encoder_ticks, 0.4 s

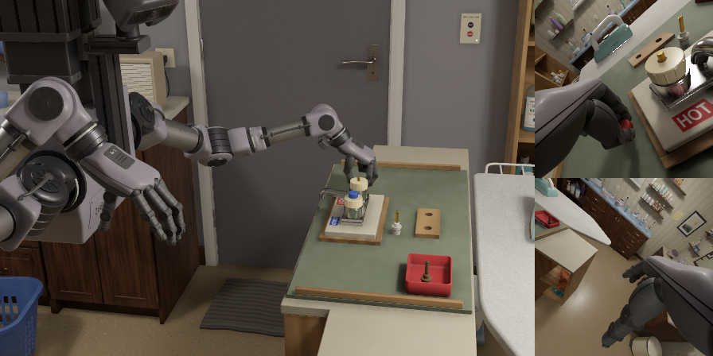R joints 50 96 120 -79 98 -150, 305 -370 416, 0 0 -100, 100 0 0, 96, tips 15 -12 123, 26 105 124, 5 106 125, -16 106 122, -40 102 103. L joints 25 54 70 60 -66 -19, 534 651 46, 3 0 -100, -100 2 -3, 14, tips 15 -26 124, 21 -53 125, 5 -57 125, -11 -40 63, -27 -38 56. Torso joints 674. Base. Camera 728 -1313 927, -21 89 -40, 98 21 -4
2616,3138,3410,1154,3167,340,96,15,-12,123,26,105,124,5,106,125,-16,106,122,-40,102,103,2329,2661,2848,2733,1302,1836,14,15,-26,124,21,-53,125,5,-57,125,-11,-40,63,-27,-38,56,674,0,0,2048

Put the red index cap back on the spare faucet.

2616,3138,3410,1154,3167,340,96,15,-12,123,26,105,124,5,106,125,-16,106,122,-40,102,103,2329,2717,2977,2747,1227,1949,0,17,-44,119,20,-43,122,5,-49,121,-11,-40,59,-27,-38,54,674,0,0,2048
